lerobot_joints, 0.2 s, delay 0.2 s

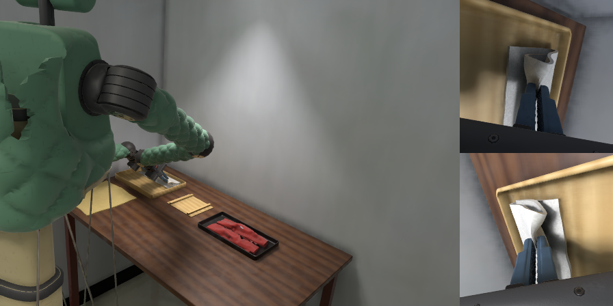R joints 60 6 -101 63 21 -69 15, 904 77 50, 64 -25 -73, -68 27 -69, 5. L joints 27 18 -26 70 22 -44 -95, 966 232 50, 68 -15 -72, 64 -35 68, 5. Torso joints 936. Base. Camera -816 -844 957, 89 30 -35, 35 -93 9
{"right_j1.pos": 60.4, "right_j2.pos": 5.8, "right_j3.pos": -101.2, "right_j4.pos": 62.5, "right_j5.pos": 20.8, "right_j6.pos": -69.4, "right_j7.pos": 15.4, "right_grip.pos": 4, "left_j1.pos": 26.8, "left_j2.pos": 17.8, "left_j3.pos": -26.4, "left_j4.pos": 69.9, "left_j5.pos": 21.7, "left_j6.pos": -44.2, "left_j7.pos": -95.3, "left_grip.pos": 4, "t1.pos": 935.6, "forward.pos": 0.0, "left.pos": 0.0, "turn_left.pos": 0.0}

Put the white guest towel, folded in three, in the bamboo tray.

{"right_j1.pos": 59.4, "right_j2.pos": 5.1, "right_j3.pos": -102.5, "right_j4.pos": 61.9, "right_j5.pos": 17.5, "right_j6.pos": -69.9, "right_j7.pos": 18.0, "right_grip.pos": 3, "left_j1.pos": 25.2, "left_j2.pos": 18.2, "left_j3.pos": -26.3, "left_j4.pos": 69.7, "left_j5.pos": 22.5, "left_j6.pos": -39.9, "left_j7.pos": -96.2, "left_grip.pos": 2, "t1.pos": 935.0, "forward.pos": 0.0, "left.pos": 0.0, "turn_left.pos": 0.0}
